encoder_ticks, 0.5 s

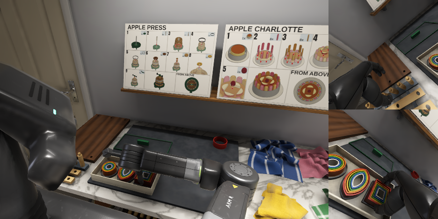R joints 78 17 -84 116 37 -100 91, 434 18 912, 6 1 -100, 100 0 6, 62, tips 15 8 124, 24 85 125, 6 85 125, -10 43 56, -22 42 51. L joints 89 86 -75 120 75 -67 35, 431 382 1005, 1 -1 -100, -100 3 -1, 63, tips 15 -7 124, 24 -86 125, 6 -86 125, -10 -40 66, -21 -39 60. Torso joints 271. Base. Camera -76 -231 1505, 83 27 -48, 30 -95 -2
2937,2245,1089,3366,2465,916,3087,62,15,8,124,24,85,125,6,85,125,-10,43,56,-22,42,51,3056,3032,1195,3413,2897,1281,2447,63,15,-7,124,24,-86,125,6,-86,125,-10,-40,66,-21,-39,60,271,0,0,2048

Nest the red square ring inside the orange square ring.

2932,2239,1079,3363,2454,913,3089,47,14,24,123,23,77,125,6,78,124,-11,43,56,-21,41,51,3056,3032,1195,3413,2897,1281,2447,64,15,-8,124,24,-86,125,6,-86,125,-10,-40,65,-21,-39,60,271,0,0,2048
